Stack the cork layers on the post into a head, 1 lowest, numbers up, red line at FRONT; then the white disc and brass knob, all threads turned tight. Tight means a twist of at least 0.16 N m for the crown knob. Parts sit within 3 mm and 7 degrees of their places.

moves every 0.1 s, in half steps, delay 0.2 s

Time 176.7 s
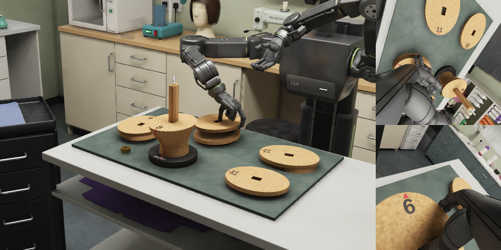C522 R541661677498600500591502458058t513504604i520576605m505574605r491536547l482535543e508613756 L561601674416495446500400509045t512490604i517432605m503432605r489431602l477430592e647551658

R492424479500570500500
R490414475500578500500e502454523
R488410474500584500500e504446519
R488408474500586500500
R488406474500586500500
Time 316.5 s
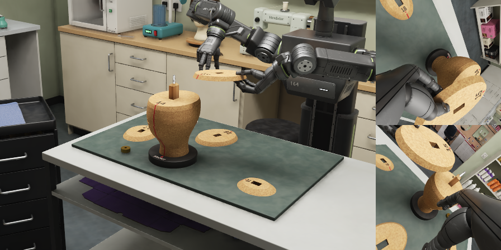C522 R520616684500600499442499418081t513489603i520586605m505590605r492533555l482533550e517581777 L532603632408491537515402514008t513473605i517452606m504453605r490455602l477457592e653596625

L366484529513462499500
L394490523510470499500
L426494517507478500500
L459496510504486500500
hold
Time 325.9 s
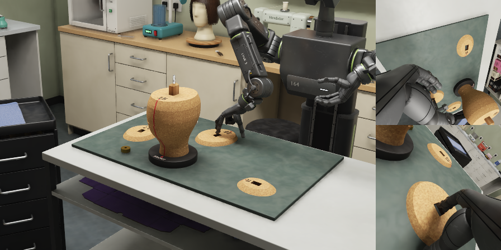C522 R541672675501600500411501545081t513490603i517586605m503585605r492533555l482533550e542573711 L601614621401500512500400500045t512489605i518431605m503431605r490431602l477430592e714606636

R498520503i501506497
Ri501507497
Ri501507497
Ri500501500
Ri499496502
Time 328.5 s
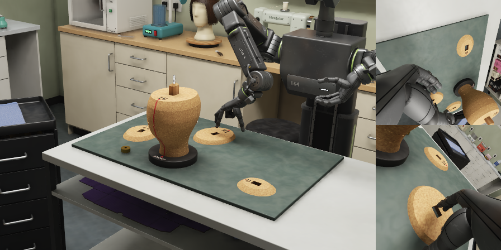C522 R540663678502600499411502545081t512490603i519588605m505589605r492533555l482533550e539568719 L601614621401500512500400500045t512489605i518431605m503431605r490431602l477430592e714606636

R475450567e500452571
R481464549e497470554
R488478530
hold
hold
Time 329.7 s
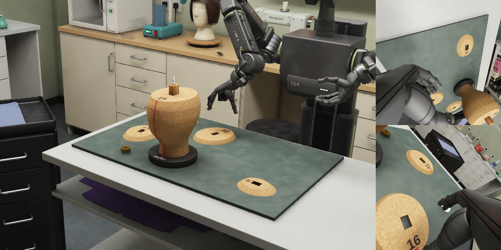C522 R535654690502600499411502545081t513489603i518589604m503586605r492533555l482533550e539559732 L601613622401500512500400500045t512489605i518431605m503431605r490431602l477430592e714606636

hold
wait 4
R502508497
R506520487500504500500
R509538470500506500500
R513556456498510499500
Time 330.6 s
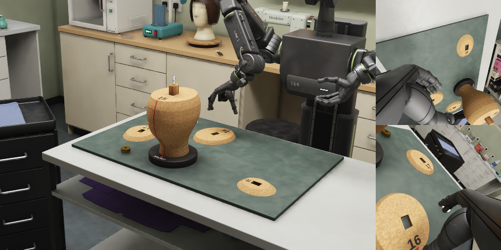C522 R535655689501600500411502545081t513489603i518589604m503584605r492533555l482533550e539559731 L601613622401500512500400500045t512489605i518431605m503431605r490431602l477430592e714606636

R517570450498510499500
R517576450498510499500
R515572460500508500500
R510564473
R506548487
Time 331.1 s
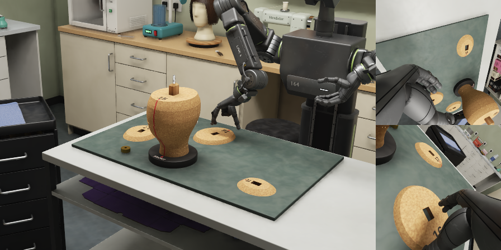C522 R538669679502600500414502552081t513489603i518589604m503584605r492533555l482533550e540569716 L601614621401500512500400500045t512489605i518431605m503431605r490431602l477430592e714606636

R503536495497502501500
R502520501e486524492
R501510503e481522500
hold
R499502502
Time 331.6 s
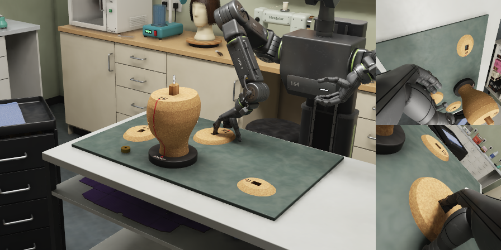C522 R539675678502600499415502553081t513489603i518589604m503584605r492533555l482533550e539575712 L601613622401500512500400500045t512489605i518431605m503431605r490431602l477430592e714606636

hold
hold
Rm500494500
Rm500486500
hold
hold
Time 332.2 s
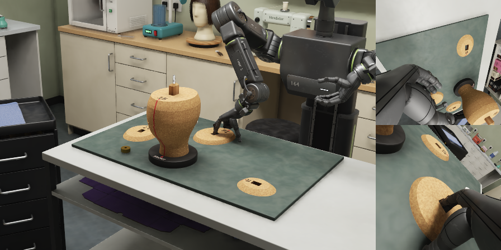C522 R539675677501600499415502553081t513489603i518589604m503581605r492533555l482533550e538576712 L601613622401500512500400500045t512489605i518431605m503431605r490431602l477430592e714606636

hold
hold
Ri501502499
hold
Ri501503499
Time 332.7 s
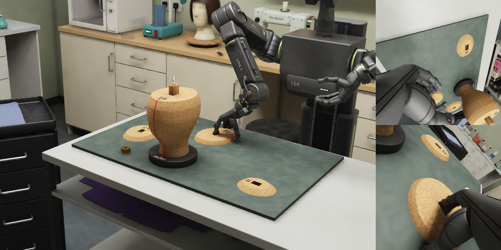C522 R539675677501600499415501553080t513489603i517588604m503575605r492533555l482533550e538576712 L601613622401500512500400500045t512489605i518431605m503431605r490431602l477430592e714606636

Ri501505498
Ri502507497
Ri502507497
hold
hold
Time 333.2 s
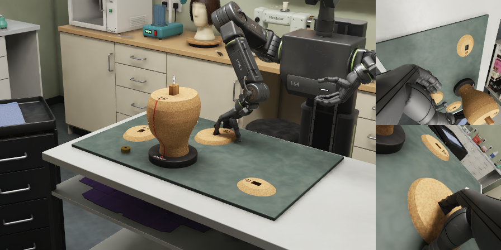C522 R539675677501600499415502553080t513489603i518589604m503574605r492533555l482533550e538576712 L601613622401500512500400500045t512489605i518431605m503431605r490431602l477430592e714606636

Rm500488500
Rm500489500
hold
Ri501506497
hold
hold
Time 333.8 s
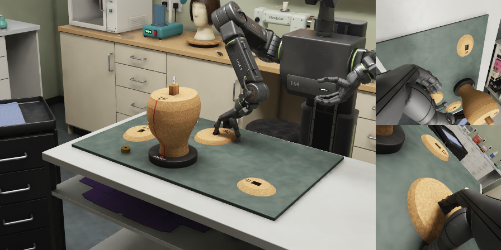C522 R539675678501600499415501553079t513489603i518588604m504573606r492533555l482533550e538576712 L601613622401500512500400500045t512489605i518431605m503431605r490431602l477430592e714606636

hold
Ri502506497
hold
Ri503506497
hold
hold
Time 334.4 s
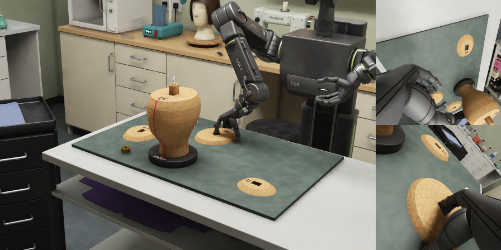C522 R539675678501600499415501553078t513489603i518588605m504572606r492533555l482533550e538576712 L601613622401500512500400500045t512489605i518431605m503431605r490431602l477430592e714606636

hold
R501494503 L486500500499506502500
R502486501498498499500i501506497 L467504500499514502500
R503470499500492500500 L434508496498530503500
R502456497500482500500i501507497 L402514495495546504500
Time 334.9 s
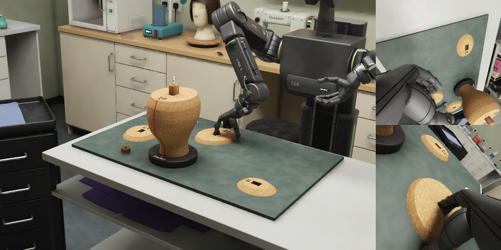C522 R539674678501600499415502552076t513489603i518586605m504570606r492533555l482533550e538576713 L599614621401499515501400500045t512489605i518431605m503431605r490431602l477430592e713606635

R507444493500464500500i501507497m499492499 L369516491494560506500
R510436487500448500500m500491499 L345520491495570508500e317506435
R516432482502434501500i501507498 L341522490496570510500e298514449
R518432478502424501500i502507498 L351520494496566510500e294518470
R521432478501418503500i503506498 L381516498496552510500e323518488
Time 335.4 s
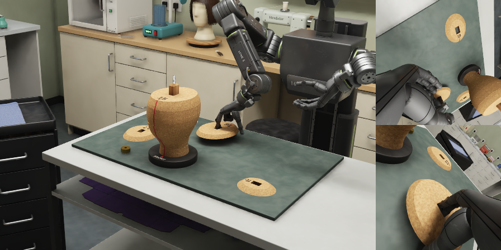C522 R540664675501600500404502529074t513489603i517585606m504568606r492533555l482533550e539568718 L575617620415498552504400502045t512489605i518431605m503431605r490431602l477430592e684605623

R522432476499416502500i504509497 L414510503497538508500
R522432476499414502500i505510496e492464561 L447504505500522504500
R522432476499414502500i505509497e483474565
R517434473499414502500i504510496m499492499e460496572
R511436471499414502500e439522575 L499500502
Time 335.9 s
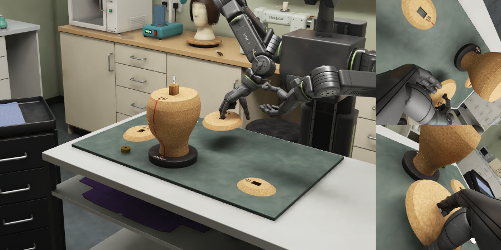C522 R544652670501600500403501478075t513489603i518585606m505568607r492533555l482533550e539560730 L558619620431495572509400502045t512489605i518431605m503431605r490431602l477430592e659607622

R502438466497414501500i502510496e420552575 L499500502499500502500
R492440464497414501500i501509497e420562571
R484442462496414502500i500508497
R479442461496414502500i500508497 L501498503500500500500
R479442458496414502500i501512495 L503498502
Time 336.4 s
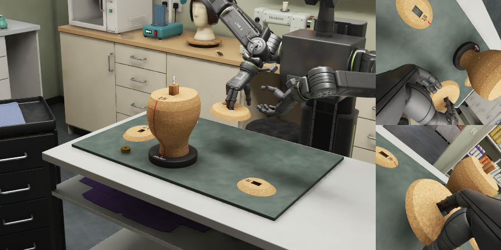C522 R545639663500600500432500426075t513489603i518585605m504568607r492533555l482533550e525567744 L558619620432495573510400502045t512489605i518431605m503431605r490431602l477430592e658608622

R479442458497414501500i502515494
R478442456496414500500i504514494
R478442456496414500500i506510496
R479444458496416500500i507506498
R481448459496420500500i507500500e483544466
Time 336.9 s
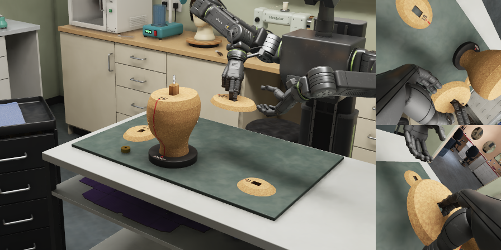C522 R541628655500600499485499401077t513489603i516588604m504570607r492533555l482533550e519576749 L558619620432495573509400502045t512489605i518431605m503431605r490431602l477430592e659608622

R485456467496430500500i505495502
R490464475496444500500i503493502
R493476484496462500500i500494502
R496486491i497501500m499494499
R499492497i494509498m500494499
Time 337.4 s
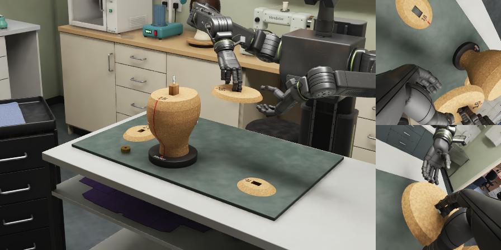C522 R538619647501600498533497406069t513489603i521577607m504564606r492533555l482533550e516583743 L558619620432495573509400502045t512489605i518431605m503431605r490431602l477430592e659608622

R500496500500496500500i493515495m500494499
Ri493513496m500493499
Ri497513495m500491498
Ri502513496
Ri509515495
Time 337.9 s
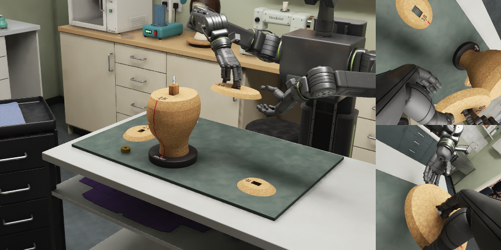C522 R537618646502600497540496408070t513489603i512581606m503562607r492533555l482533550e516584742 L558619620432495573509400502045t512489605i518431605m503431605r490431602l477430592e659608622

hold
Ri509515495
R503498502i509513496 L503500502
Ri509511496
Ri509512496m499490498
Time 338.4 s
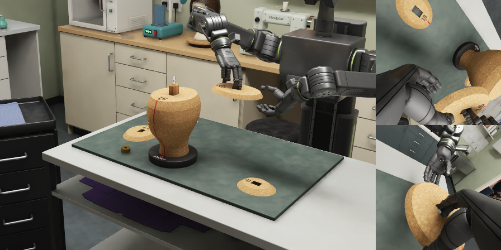C522 R537618646502600497540497408072t513489603i517583606m505565607r492533555l482533550e516584742 L558619620432495573509400502045t512489605i518431605m503431605r490431602l477430592e659608622

R503498502i507514495
Ri503512496
Ri500513495
Ri498514495
Ri496511496
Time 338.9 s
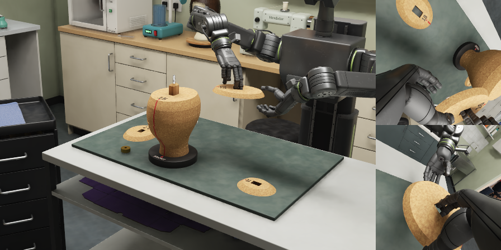C522 R538618646502600497540497408073t513489603i519583606m505566608r492533555l482533550e516584742 L558620620432495573509400502045t512489605i518431605m503431605r490431602l477430592e659608622

Ri497507498
hold
Ri503505499
Ri507508498
Ri509511496m500491498
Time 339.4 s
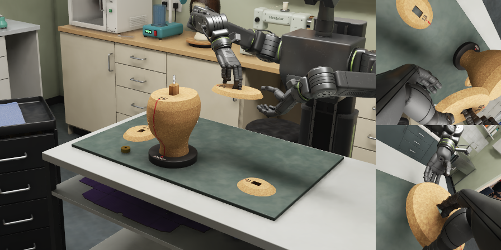C522 R538618646502600497540497408072t513489603i514583606m504564608r492533555l482533550e516583742 L558620620432495573509400502045t512489605i518431605m503431605r490431602l477430592e659608622

Ri510514495m499490498 Lt500497500i500501500m500501500r500501500l500501500
Ri510514495 L499500506498500503500t500494500i500505500m500505500r500505500l500505500
Ri508513495 L493502512496500507500t500494500
Ri505514494 L481504523492500509500t500495500i500505500m500505500r500505500l500505500
Ri502515495m499490498 L472504534491500511500t500496500i500505500m500505500r500505500l500505500
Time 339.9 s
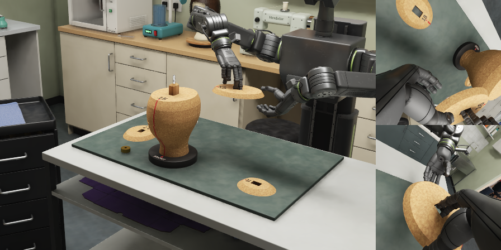C522 R538618646502600497540497408072t513489603i520582606m505566608r492533555l482533550e516584742 L557620620432494573511401502037t512485605i518435605m503435605r490435602l477434592e659608622

Ri499515495 L468502536492500509500t500496500i500506500m500505500r500505500l500505500
Ri497511497 L471500536t500496500i500506500m500505500r500505500l500505500
Ri496509497 L479498527498500503500t500496500i500506500m500505500r500504500l500505500
Ri498512495 Lt500495500i500506500m500505500r500504500l500505500
Ri502514494 Lt500495500i500506500m500505500r500504500l500505500
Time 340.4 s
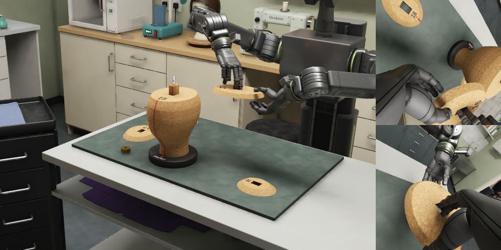C522 R538618646502600497540497408073t513489603i515585605m504566609r492533555l482533550e516584742 L552620626432494573516402507024t513479605i518443606m503442605r490442602l477441592e657609622

Ri506515494 Lt500495500i500506500m500505500r500504500l500505500
Ri510513495 L501498503t500495500i500506500m500505500r500504500l500505500
Lt500500499i500506500m500506500r500504500l500505500
Ri510514494 Lt500501500i500506500m500506500r500504500l500505500
Ri510514494 Li500501499m500506499r500504500l500505500
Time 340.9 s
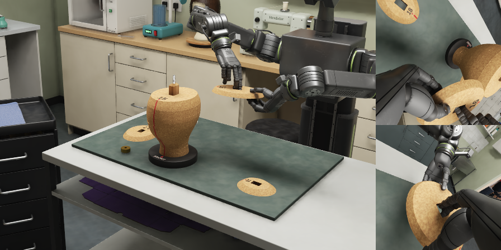C522 R538618646502600497540497408074t513489603i517585605m505567609r492533555l482533550e516583742 L551620627432494573516402507012t513474605i518450606m503449606r490447602l477448592e656609622

Lm500506500r500505500l500505500
Rm498490498 Lt501495499i500504499m500501500r500507500l500507500
Ri507513494 Lt501489497i500508498m500501499r500509500
Ri505513494m498489498 Lt502484495i499510497m500502497
Ri504513494 Lt502483495i499510497m500503498r500502499
